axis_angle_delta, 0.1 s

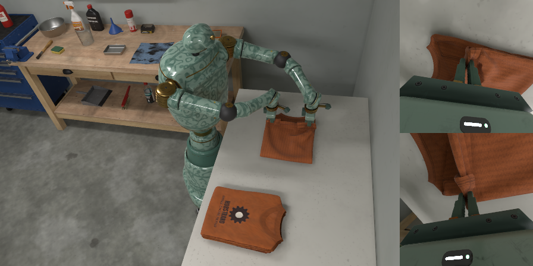R 392 191 83, -9 18 -98, 42 -89 -20, 8. L 577 275 84, -6 13 -99, 41 -90 -14, 7. Base. Camera 1167 -1019 1486, -54 45 -71, 74 65 -14

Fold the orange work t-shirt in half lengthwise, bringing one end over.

right position: -0.5 1.2 -1.8; rotation: 0.95 0.31 0.00 1.4; gripper: 0.7
left position: -0.5 1.2 -1.8; rotation: 0.94 0.33 0.00 0.7; gripper: 0.8
base: 0.0 0.0 0.0
